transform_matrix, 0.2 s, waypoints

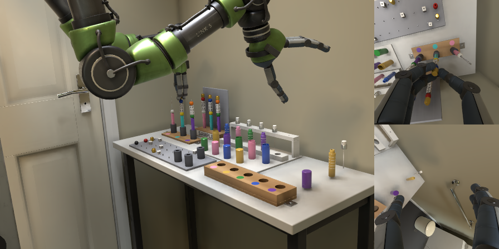R 578 -348 300, 78 -24 -58, 47 -39 79, 126, tips 0 -75 146, 12 74 147, -12 74 147. L 654 295 171, -1 -1 -100, 30 95 -1, 1, tips 0 10 144, 12 -10 147, -12 -6 146. Base. Camera -174 -952 416, 55 80 -24, 81 -58 -7
right matrix: 0.411 0.467 0.783 0.578 0.890 -0.390 -0.235 -0.348 0.195 0.794 -0.576 0.300; gripper: 0.126; thumb: 0.000 -0.075 0.146; index: 0.012 0.074 0.147; middle: -0.012 0.074 0.147
left matrix: -0.953 0.301 -0.006 0.654 0.302 0.953 -0.008 0.295 0.003 -0.010 -1.000 0.171; gripper: 0.001; thumb: 0.000 0.010 0.144; index: 0.012 -0.010 0.147; middle: -0.012 -0.006 0.146
base: 0.000 0.000 0.000

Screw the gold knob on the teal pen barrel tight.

right matrix: 0.412 0.467 0.783 0.578 0.890 -0.390 -0.235 -0.348 0.195 0.794 -0.576 0.300
left matrix: -0.600 0.800 -0.003 0.655 0.800 0.600 -0.003 0.294 -0.001 -0.004 -1.000 0.171; gripper: 0.000; thumb: 0.000 0.004 0.142; index: 0.012 -0.003 0.144; middle: -0.012 -0.002 0.144
